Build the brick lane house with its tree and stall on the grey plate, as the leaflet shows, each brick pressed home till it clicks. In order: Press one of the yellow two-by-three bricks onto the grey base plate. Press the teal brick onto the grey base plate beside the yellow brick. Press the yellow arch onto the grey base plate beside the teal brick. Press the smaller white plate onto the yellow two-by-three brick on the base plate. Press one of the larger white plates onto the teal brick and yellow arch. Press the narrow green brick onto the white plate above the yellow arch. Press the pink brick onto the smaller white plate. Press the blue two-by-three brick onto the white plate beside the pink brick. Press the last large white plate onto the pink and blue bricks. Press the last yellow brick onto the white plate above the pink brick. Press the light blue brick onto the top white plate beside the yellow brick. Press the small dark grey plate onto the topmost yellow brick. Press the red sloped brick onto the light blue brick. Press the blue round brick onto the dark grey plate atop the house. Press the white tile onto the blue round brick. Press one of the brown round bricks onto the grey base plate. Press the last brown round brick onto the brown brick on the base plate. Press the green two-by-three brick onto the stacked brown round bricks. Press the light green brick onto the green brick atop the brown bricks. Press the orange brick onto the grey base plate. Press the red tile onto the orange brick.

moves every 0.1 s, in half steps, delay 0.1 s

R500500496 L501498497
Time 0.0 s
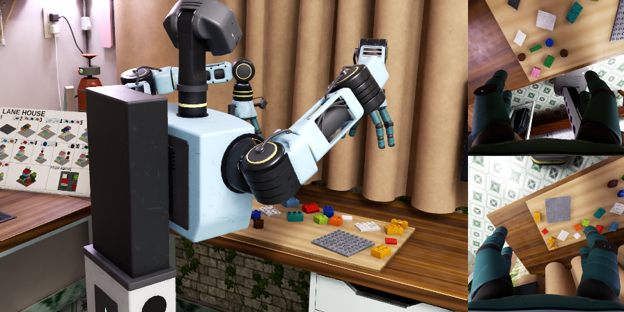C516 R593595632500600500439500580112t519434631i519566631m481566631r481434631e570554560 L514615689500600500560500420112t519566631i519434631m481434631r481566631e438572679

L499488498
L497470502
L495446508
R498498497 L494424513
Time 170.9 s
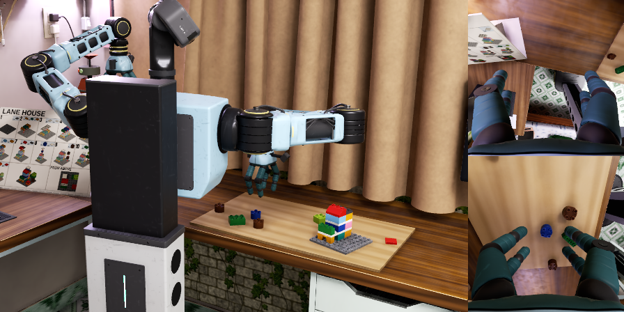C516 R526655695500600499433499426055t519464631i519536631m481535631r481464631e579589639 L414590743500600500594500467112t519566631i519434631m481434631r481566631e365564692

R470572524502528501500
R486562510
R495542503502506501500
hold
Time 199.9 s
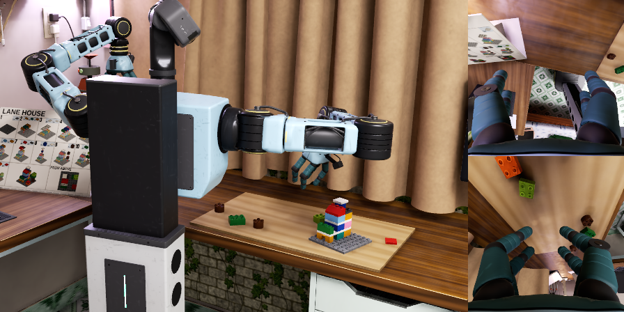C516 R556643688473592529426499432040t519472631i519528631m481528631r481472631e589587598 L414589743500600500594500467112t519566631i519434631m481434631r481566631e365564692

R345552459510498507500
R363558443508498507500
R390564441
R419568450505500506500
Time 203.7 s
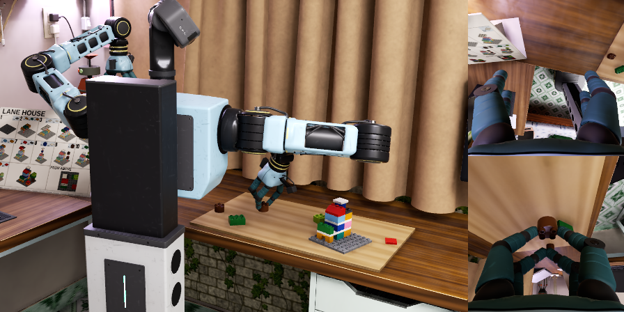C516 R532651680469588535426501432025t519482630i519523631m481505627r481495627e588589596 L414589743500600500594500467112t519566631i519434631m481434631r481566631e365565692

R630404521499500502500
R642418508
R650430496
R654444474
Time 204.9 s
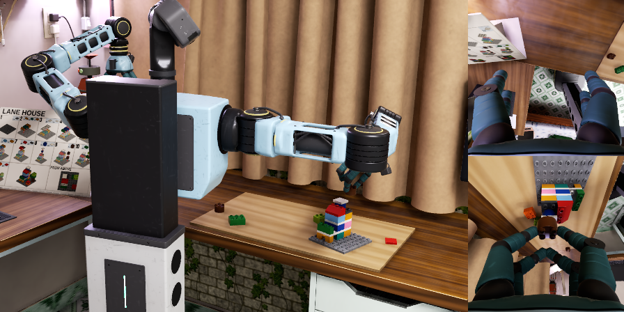C516 R592638656468588535426500433025t519482630i519523631m481505627r481495627e578586567 L414589743500600500594500467112t519566631i519434631m481434631r481566631e365565692

R529616446
R512616474
R504604489
R500586494
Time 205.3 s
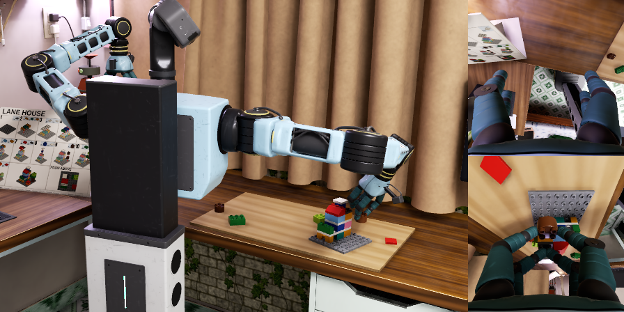C516 R596656650468588535426499433025t519482630i519523631m481505627r481495627e578587566 L414589743500600500594500467112t519566631i519434631m481434631r481566631e365564692

R497566497501502498500
R499542498
Rt500524489
hold
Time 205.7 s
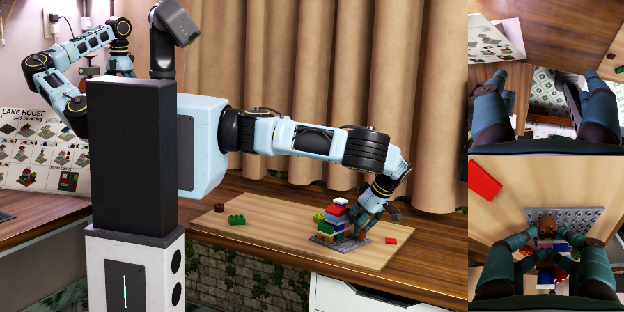C516 R596664649468588535425500433025t519482630i519523631m481505627r481495627e579587568 L414589743500600500594500467112t519566631i519434631m481434631r481566631e365564692

hold
hold
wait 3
R502500501497496503500
R506502502496494505500
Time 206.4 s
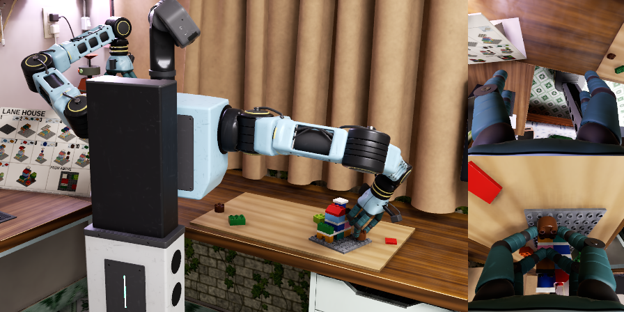C516 R596665650468588535426500433025t519482630i519523631m481505627r481495627e579587568 L414589743500600500594500467112t519566631i519434631m481434631r481566631e365564692

R507502504496494505500
R506502502
R502502501
R499504498
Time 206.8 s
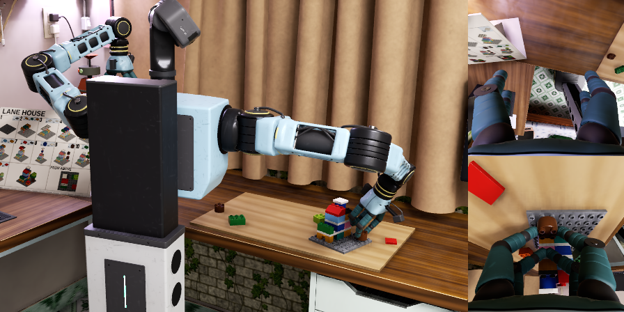C516 R598665650465588532427497431025t519482630i519523631m481505627r481495627e580587571 L414589743500600500594500467112t519566631i519434631m481434631r481566631e365564692

R498506499
R498508499
R498512499
R496516499
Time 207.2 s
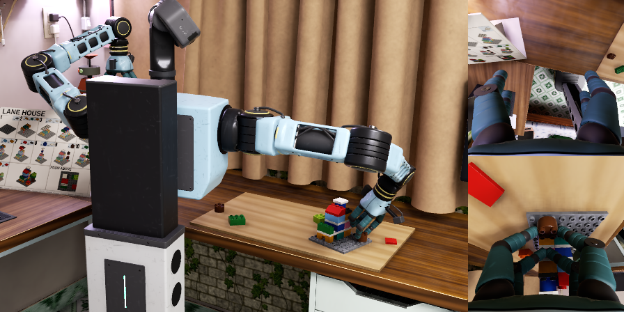C516 R597666650465588533427497431025t519482630i519523631m481505627r481495627e581588572 L414589743500600500594500467112t519566631i519434631m481434631r481566631e365564692

R496520499
R496524501
hold
hold
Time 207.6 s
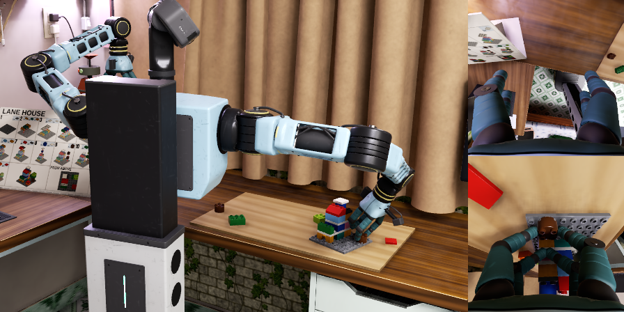C516 R597667650466588533427497431024t519482630i519523631m481505627r481495627e581587572 L414589743500600500594500467112t519566631i519434631m481434631r481566631e365564692

hold
hold
R499506498t500519492i500470487m500483490r500517490
R499496498t500507498i500489497m500494497r500506497
R499492498t500499500i500501500m500501500r500499500
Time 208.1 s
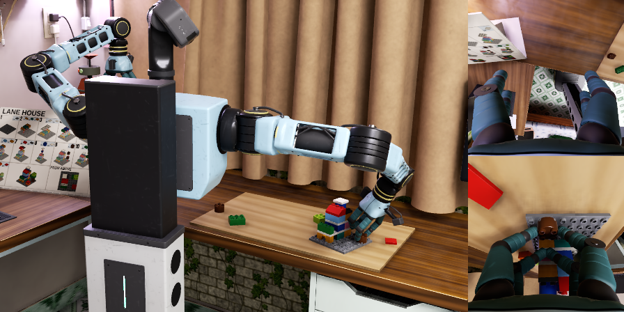C516 R597667650466588532427497431026t519482630i519524631m481506627r481494627e581588572 L414590743500600500594500467112t519566631i519434631m481434631r481566631e365565692

R499488498501500502500t500497500i500503500m500503500r500497500
R499468498t500495500i500504500m500505500r500495500
R499442498t500490500i500507499m500515502r500485502e489502482
R499406498t500493500i500505499m500516503r500484503e485504474
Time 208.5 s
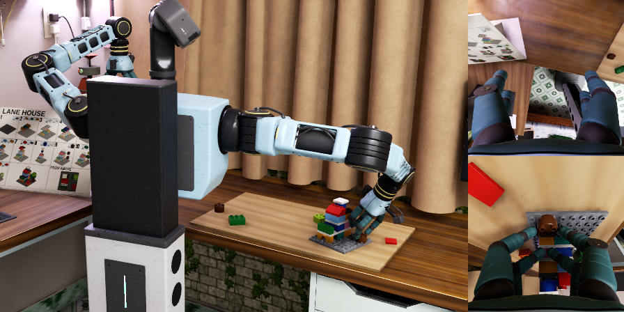C516 R597664650465588532427497431036t519476630i519528631m481512628r481488628e580587571 L414589743500600500594500467112t519566631i519434631m481434631r481566631e365565692

R494378500500498500500t500497501i500499500m500514503r500486503
R468372515497486497500i500497500m500509502r500491502
R436384533494470494500
R398414554491452489500m500503501r500497501
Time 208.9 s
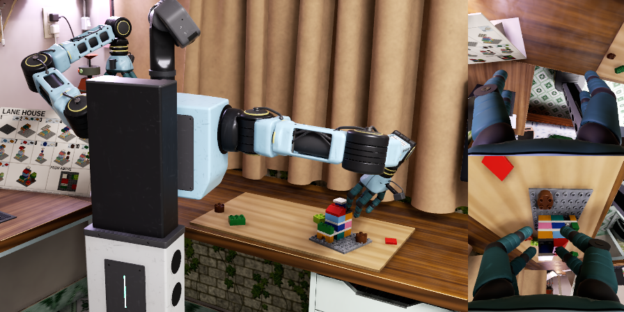C516 R594645652465589530431497428039t519473631i519528631m481526631r481475630e579587568 L414589743500600500594500467112t519566631i519434631m481434631r481566631e365564692

R372444570490440486500
R355470577490432484500
R348486579493430483500r500499500
R344496578495428482500
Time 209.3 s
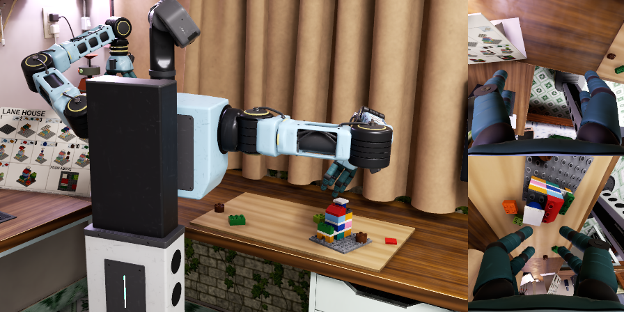C516 R570638665466594511463497407039t519473631i519528631m481527631r481473631e584586580 L414589743500600500594500467112t519566631i519434631m481434631r481566631e365564692

R344500578498428480500
R344506580498428479500e521494663 Le500502500
R344510580500428479500
R344514580502428480500
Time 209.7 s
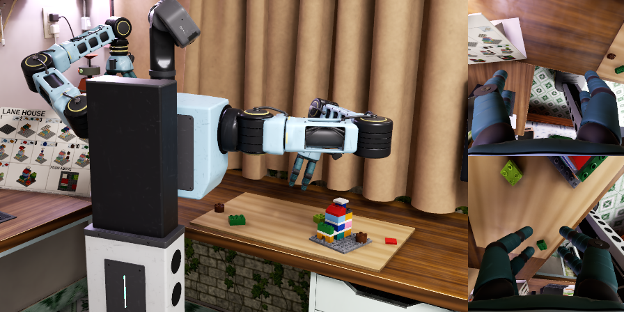C516 R550639676474597498496497400039t519473631i519528631m481527631r481473631e589586604 L414589743500600500594500467112t519566631i519434631m481434631r481566631e365565692

R344518578506428481500
R345524576508430481500
R345530576510430482500e427500676
R345538576512430483500e409500667
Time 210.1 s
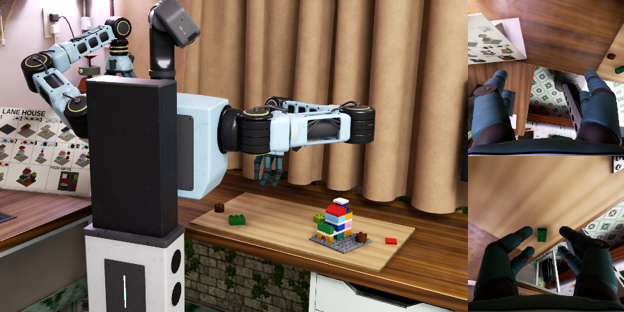C516 R526643688487599493534498406039t519473631i519528631m481527631r481472631e582585633 L414589743500600500594500467112t519566631i519434631m481434631r481566631e365565692

R348546575513432485500
R357556569514436488500
R372564561514442490500
R399572549513454491500
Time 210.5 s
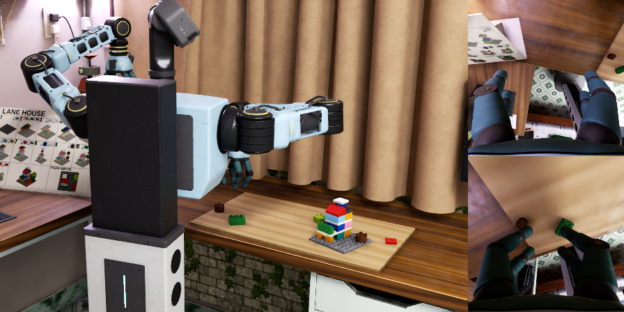C516 R504651700497600495565498424039t519473631i519528631m481527631r481472631e566587656 L414590743500600500594500467112t519566631i519434631m481434631r481566631e365565692

R426576536510466495500
R458572521509478497500
R480562511
R495542503
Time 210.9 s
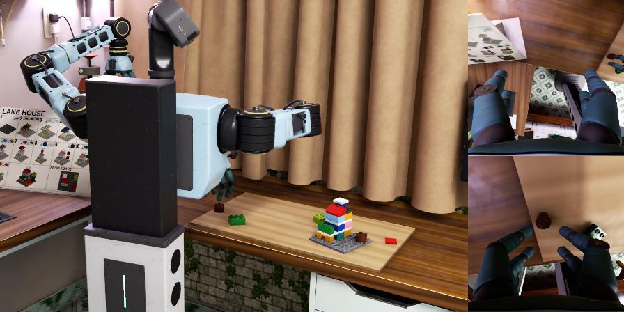C516 R494663704501600499576499435039t519473631i519528631m481527631r481472631e556592662 L414590743500600500594500467112t519566631i519434631m481434631r481566631e365565692

hold
hold
hold
hold
